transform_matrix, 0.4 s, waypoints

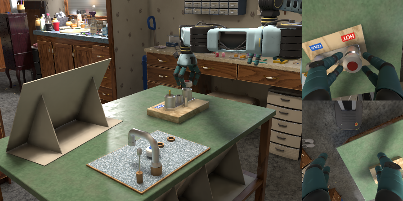R 343 61 1085, 0 0 -100, 0 100 0, 112, tips 19 -66 131, 19 66 131, -19 66 131, -19 -66 131. L 594 271 961, 0 0 -100, 14 -99 0, 44, tips 19 30 131, 19 -30 131, -19 -31 131, -19 31 131. Base. Camera -618 1008 1356, 86 -40 -32, -43 -90 -3
right matrix: -1.000 0.000 -0.002 0.343 0.000 1.000 -0.002 0.061 0.002 -0.002 -1.000 1.085; gripper: 0.112; thumb: 0.019 -0.066 0.131; index: 0.019 0.066 0.131; middle: -0.019 0.066 0.131; ring: -0.019 -0.066 0.131
left matrix: 0.991 0.136 -0.002 0.594 0.136 -0.991 0.002 0.271 -0.001 -0.002 -1.000 0.961; gripper: 0.044; thumb: 0.019 0.030 0.131; index: 0.019 -0.030 0.131; middle: -0.019 -0.031 0.131; ring: -0.019 0.031 0.131
base: 0.000 0.000 0.000

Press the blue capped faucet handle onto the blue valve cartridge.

right matrix: -1.000 0.000 -0.003 0.343 0.000 1.000 -0.001 0.061 0.003 -0.001 -1.000 1.085
left matrix: 0.993 0.119 -0.002 0.582 0.119 -0.993 0.001 0.282 -0.002 -0.002 -1.000 0.996; thumb: 0.018 0.030 0.131
